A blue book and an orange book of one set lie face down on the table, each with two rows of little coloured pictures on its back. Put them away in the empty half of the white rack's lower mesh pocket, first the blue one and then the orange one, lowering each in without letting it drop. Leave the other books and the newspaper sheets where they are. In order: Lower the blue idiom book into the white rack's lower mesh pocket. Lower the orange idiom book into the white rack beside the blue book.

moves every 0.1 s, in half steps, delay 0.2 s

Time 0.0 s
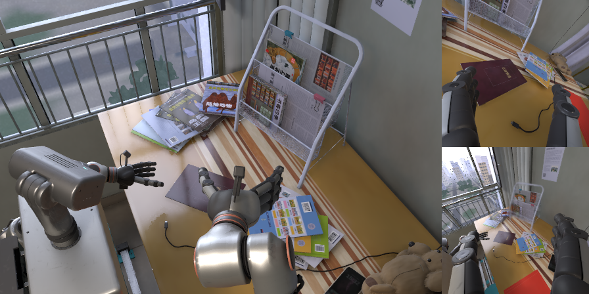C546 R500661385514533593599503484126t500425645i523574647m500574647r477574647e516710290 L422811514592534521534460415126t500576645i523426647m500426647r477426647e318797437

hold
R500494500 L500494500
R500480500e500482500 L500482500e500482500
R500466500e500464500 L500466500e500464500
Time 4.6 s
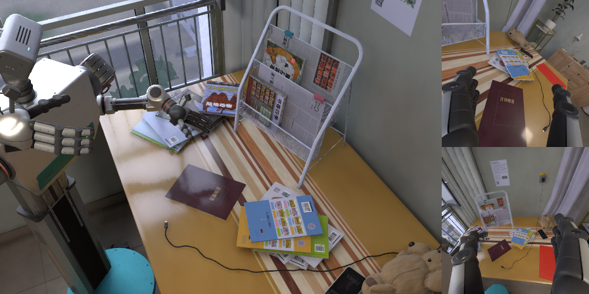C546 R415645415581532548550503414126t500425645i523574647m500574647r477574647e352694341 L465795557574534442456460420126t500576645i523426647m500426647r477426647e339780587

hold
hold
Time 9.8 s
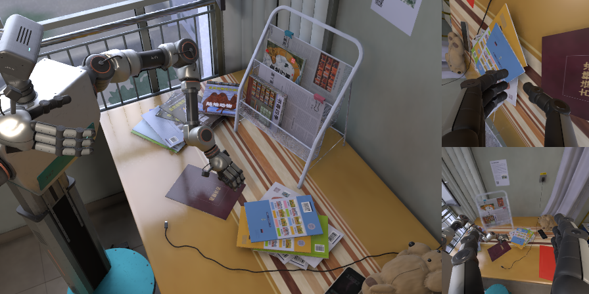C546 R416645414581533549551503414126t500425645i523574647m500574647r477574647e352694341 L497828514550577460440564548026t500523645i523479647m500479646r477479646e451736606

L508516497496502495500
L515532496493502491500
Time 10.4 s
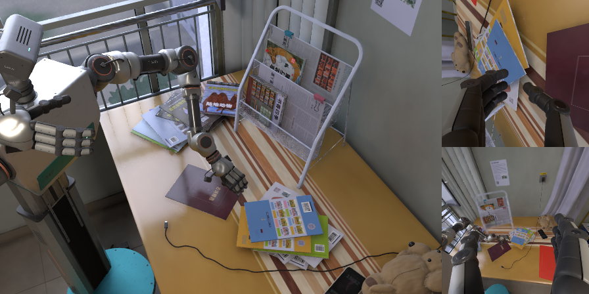C546 R416645414581533549551503414126t500425645i523574647m500574647r477574647e352694341 L501836513556569455446572544026t500523645i523479647m500479646r477479646e450743604

L527550489491500489500
L525536483495500494500
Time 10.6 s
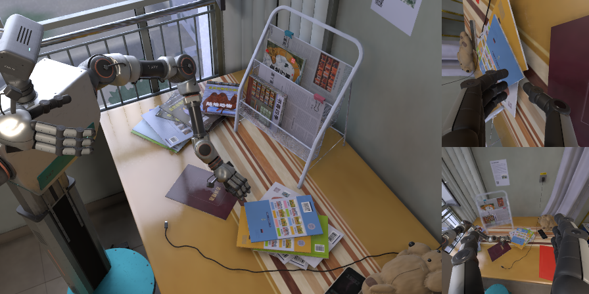C546 R416645415581533549551503414126t500425645i523574647m500574647r477574647e352694341 L504843512560563451451578540026t500523645i523479647m500479646r477479646e448751601

L524520482
L524510482
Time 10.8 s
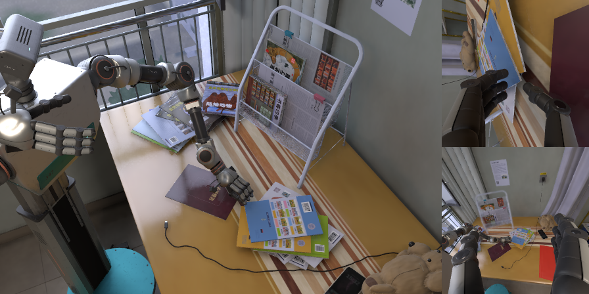C546 R416645415581533549551503414126t500425645i523574647m500574647r477574647e352694341 L507848511562559449454581537026t500523645i523479647m500479646r477479646e446758598

L524502482
L519500482
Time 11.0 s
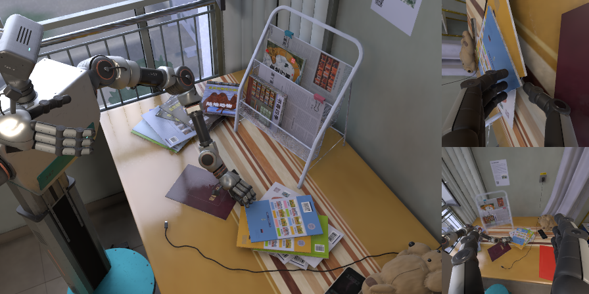C546 R416645414581533549551503414126t500425645i523574647m500574647r477574647e352694341 L510850509563559449454581537026t500523645i523479647m500479646r477479646e445761596

L515498486
L511500491
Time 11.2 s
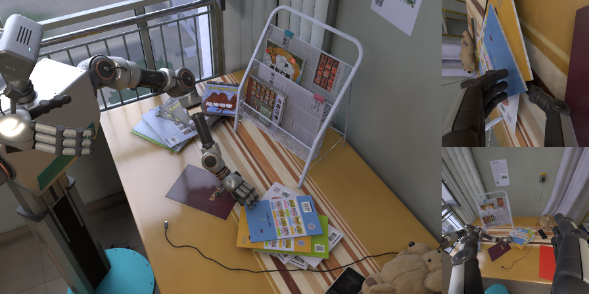C546 R416645414581533549551503414126t500425645i523574647m500574647r477574647e352694341 L513850506563559449454581537026t500523645i523479647m500479646r477479646e446762593

hold
hold
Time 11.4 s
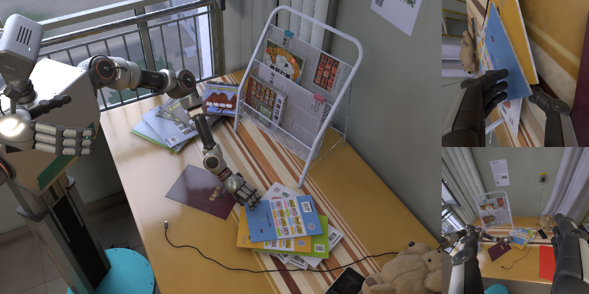C546 R416645414581533549551503414126t500425645i523574647m500574647r477574647e352694341 L514850505563559449454581537026t500523645i523479647m500479646r477479646e447763592

hold
L500498500498500497500t500495500i500505500m500504500r500504500
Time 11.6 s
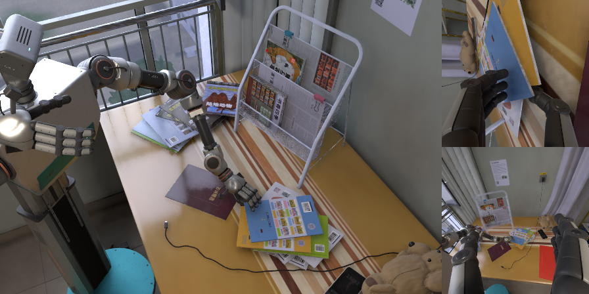C546 R416645414581533549551503414126t500425645i523574647m500574647r477574647e352694341 L514850505563559449454581537026t500523645i523479647m500479646r477479646e447763591

L498496501495500494500
L497496502495500494500i500505500m500504500r500504500e495502504
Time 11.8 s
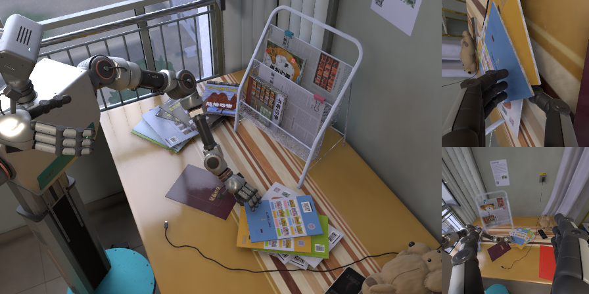C546 R416645414581533549551503414126t500425645i523574647m500574647r477574647e352694341 L514850505563558449455581537026t500523645i523479647m500479646r477479646e447763591

L497496502495500494500t500501500i500505500m500504500r500504500
L498494501495500494500i500505500m500504500r500504500
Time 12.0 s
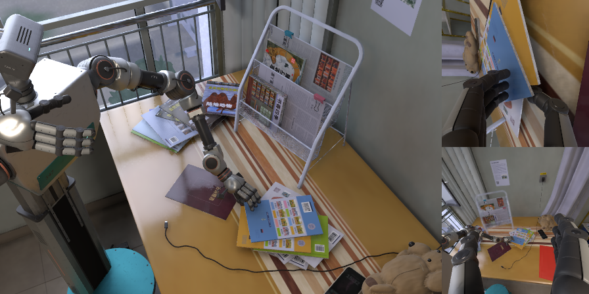C546 R416645414581533549551503414126t500425645i523574647m500574647r477574647e352694341 L514850505564556448457583535020t500520645i523483647m500482646r477482646e446764592

L498494501495500494500i500505500m500504500r500504500
L498494501495502494500i500505500m500504501r500504501
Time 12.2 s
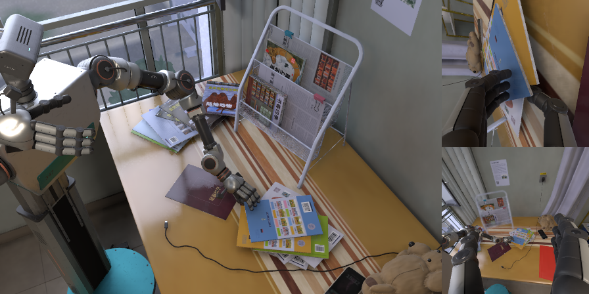C546 R416645414581533549551503414126t500425645i523574647m500574647r477574647e352694341 L514849505566553447459585534019t500520645i523485647m500484646r477484646e446764592

L498494501495502494500i500506500m500504501r500504501
L498494501495500494500i500506500m500505500r500505500
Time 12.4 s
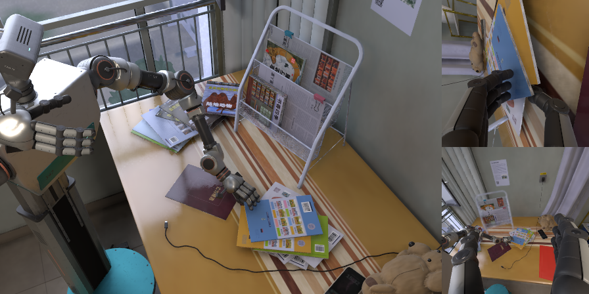C546 R416645414581533549551503414126t500425645i523574647m500574647r477574647e352694341 L514849505567551445461586532018t500522645i523488647m500486646r477486646e445764592

L498494501495500494500i500505500m500506500r500506500
Lm500506500r500506500
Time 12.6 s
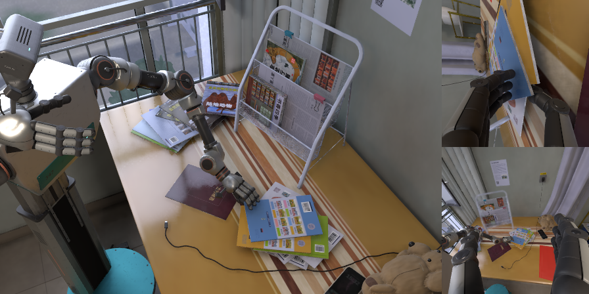C546 R416645414581533549551503414126t500425645i523574647m500574647r477574647e352694341 L514848505568548444463588531016t500522645i523492647m500488647r477488647e445765593

Lt500498499i500501499m500501499r500501499
Lt500490497i500504498m500503498r500503498
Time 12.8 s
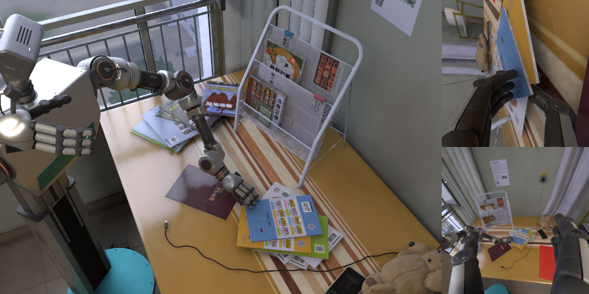C546 R416645414581533549551503414126t500425645i523574647m500574647r477574647e352694341 L514847505569546443465589529013t500522645i523495647m500492647r477492647e444765593

Lt500480492i500509495m500507495r500507495
Lt500480492i500510496m500508496r500508496
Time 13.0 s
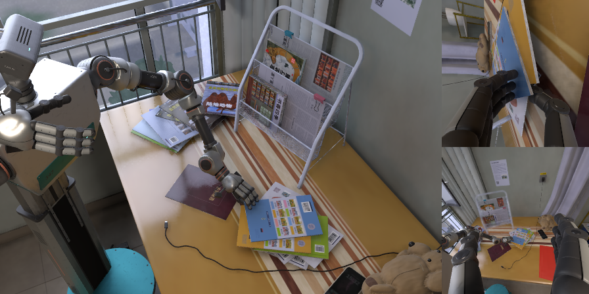C546 R416645414581533549551503414126t500425645i523574647m500574647r477574647e352694341 L514847505569545443465589529011t500522645i523495646m500493646r477493646e444765593

Lt500488495i500508496m500505498r500505498
Lt500485494i500511495m500507498r500508497
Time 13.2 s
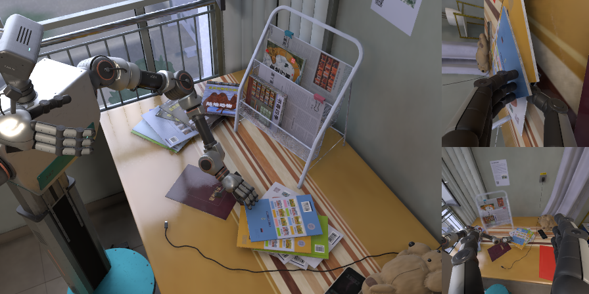C546 R416645414581533549551503414126t500425645i523574647m500574647r477574647e352694341 L514847505569545443465589529003t500517643i523496646m500496645r477495645e445765593

Lt500482492i500513494m500508497r500509496
hold
Lm500508496r500509496
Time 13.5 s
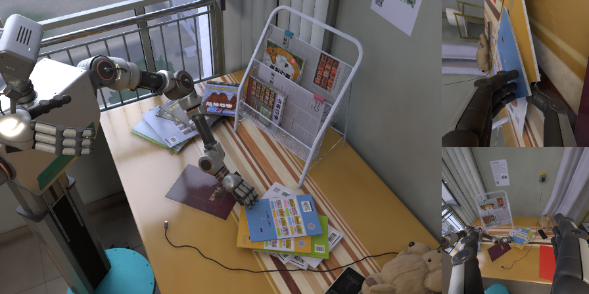C546 R416645414581533549551503414126t500425645i523574647m500574647r477574647e352694341 L514847505569545443465589529003t500516644i523496646m500496645r477495645e445765593

hold
L500500500
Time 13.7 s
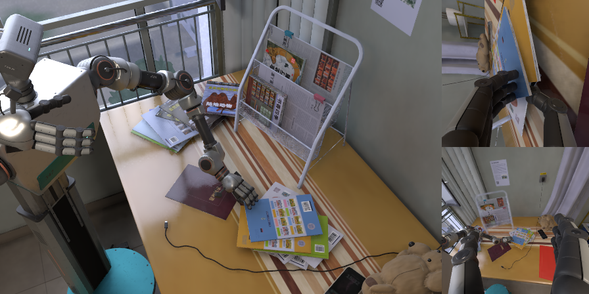C546 R416645414581533549551503414126t500425645i523574647m500574647r477574647e352694341 L514847505569545443465589529002t500516644i523497646m500496645r477496645e445765593

L500490500
L500476500
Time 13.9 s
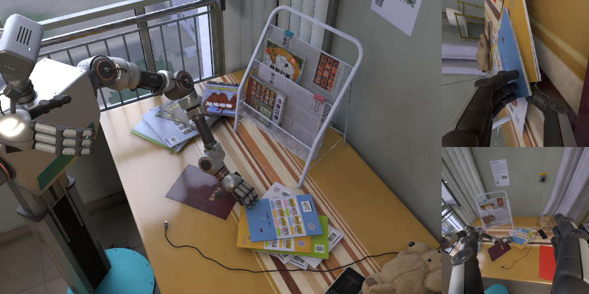C546 R416645414581533549551503414126t500425645i523574647m500574647r477574647e352694341 L514847505569545443465589529002t500516644i523497646m500496645r477496645e444765593

L503458498
L506442495
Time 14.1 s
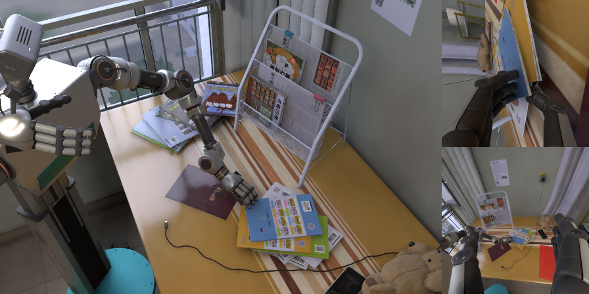C546 R416645414581533549551503414126t500425645i523574647m500574647r477574647e352694341 L514846505569545443465589529002t500516644i523498646m500496645r477496645e444764593

L508430494
L511422491t500480491i500513494m500509496r500510496
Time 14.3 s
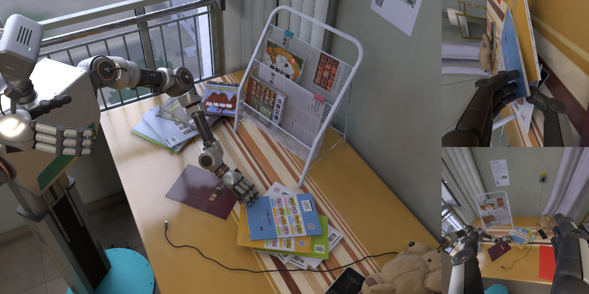C546 R416645414581533549551503414126t500425645i523574647m500574647r477574647e352694341 L514840505569546443465589529002t500516644i523498646m500497645r477496645e444763595

L516416488t500478489i500514492m500510495r500512494e516456518
L519414485t500476488i500516491m500512494r500513493e523452513
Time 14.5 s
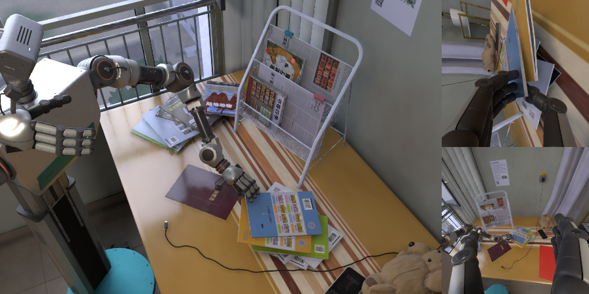C546 R416645415581533549551503414126t500425645i523574647m500574647r477574647e352694341 L515832504569546443465589529001t500515643i523498646m500497645r477496645e445759598

L524412479t500475486i500518490m500513493r500514492e523454507
L529410475t500476487m500514493r500515492e524456502
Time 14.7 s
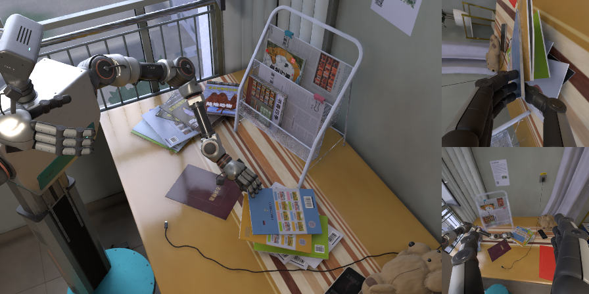C546 R416645415581533549551503414126t500425645i523574647m500574647r477574647e352694341 L517823503569546443465589529000t500514643i523497646m500497645r477496645e446754600

L534410471501500502500e529454495
L539414469502498503500e533456487
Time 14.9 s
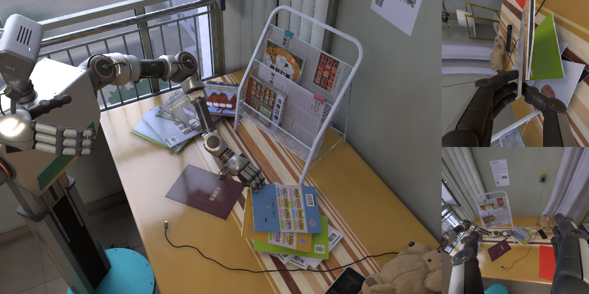C546 R416645414581533549551503414126t500425645i523574647m500574647r477574647e352694341 L520813500569546443465589529000t500513642i523498646m500497645r477496645e449749601

L541416471502496506500e533452484
L539416475501496507500t500479490i500519490m500515492r500517491e532448485
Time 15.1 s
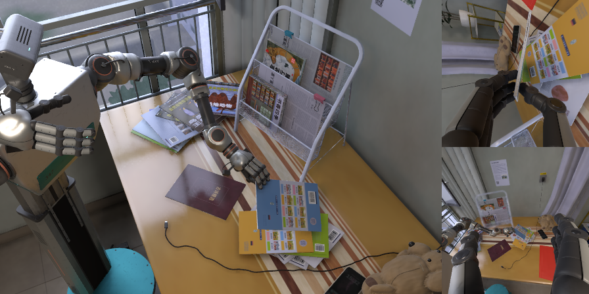C546 R416645415581533549551503414126t500425645i523574647m500574647r477574647e352694341 L524803497568547444464588530000t500513642i523497646m500496645r477496646e452744601

L531416488496492511500
L521418504490486513500i500520488m500516491
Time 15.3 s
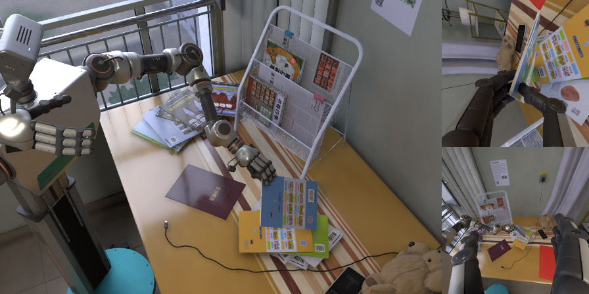C546 R416645414581533549551503414126t500425645i523574647m500574647r477574647e352694341 L528794494568549445461587530000t500512641i523497646m500496646r477495646e456739599

L509422521485482514500
L501428537482478516500
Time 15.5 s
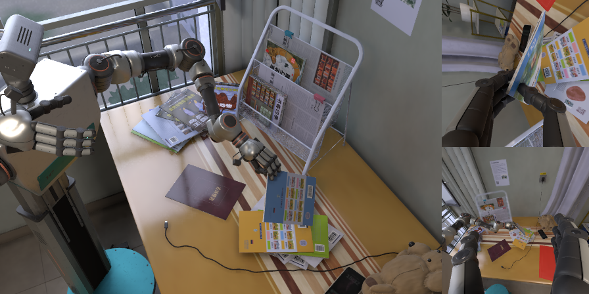C546 R416645414581533549551503414126t500425645i523574647m500574647r477574647e352694341 L532785493567551446456586526000t500512641i523497647m500496646r477495646e459733598

L498438547479476516500
L499450554479476516500
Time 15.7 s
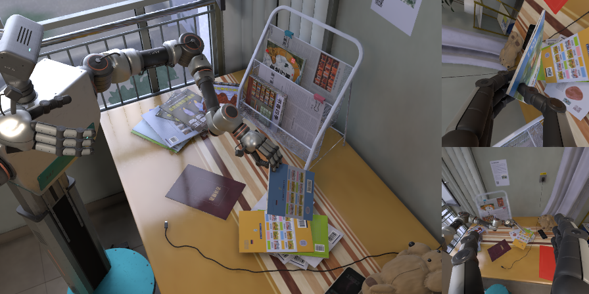C546 R416645414581533549551503414126t500425645i523574647m500574647r477574647e352694341 L532776496568552448449584518000t500512641i523497647m500496646r477495646e458729600

L500460558481476515500t500481492i500521488m500517491r500518490
L499466561480476513500
